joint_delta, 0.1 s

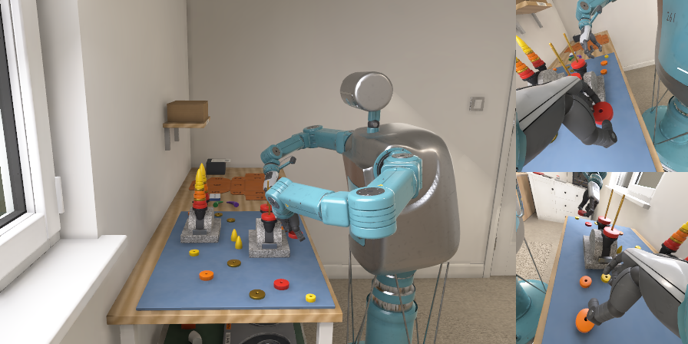R joints 99 73 -98 121 118 -50 -18, 390 -195 90, -36 22 -91, 52 86 0, 37, tips 15 11 113, 15 83 114, 6 44 74. L joints 96 64 -92 123 117 -55 -16, 365 145 104, -40 -13 -91, -32 95 0, 24, tips 16 -20 107, 16 -73 108, 6 -44 67. Torso joints 205. Base. Camera 514 1286 573, -3 -97 -23, -100 2 1

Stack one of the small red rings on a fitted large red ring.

R456545486490522494396501t500500500i500501500m500500500 L554437532470545454542497t500498500i500503499m500500500 B500500500
